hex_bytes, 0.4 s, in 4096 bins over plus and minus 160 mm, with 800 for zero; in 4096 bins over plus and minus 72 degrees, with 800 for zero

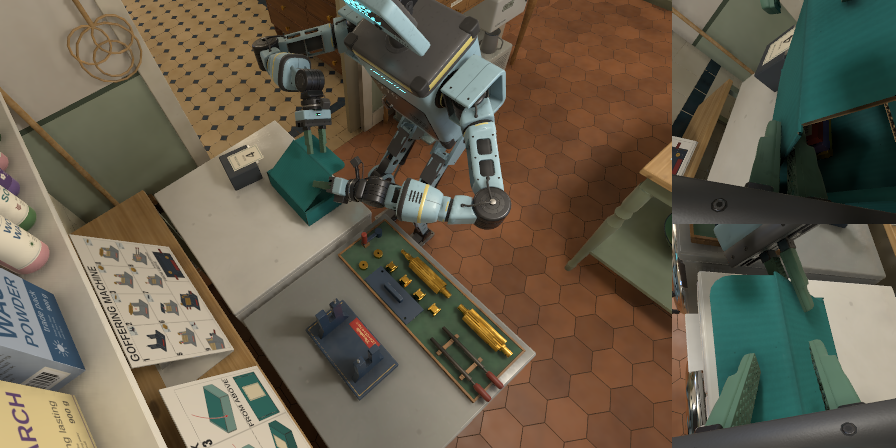R -150 928 840, 2 69 -72, -67 -53 -53, 44. L -149 980 740, -86 29 42, 45 82 35, 8. Base. Camera 1108, -8 85 52, 100 9 0

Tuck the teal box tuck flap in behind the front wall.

72A81292E8077FD80D74A800800800800800800FFF800800800
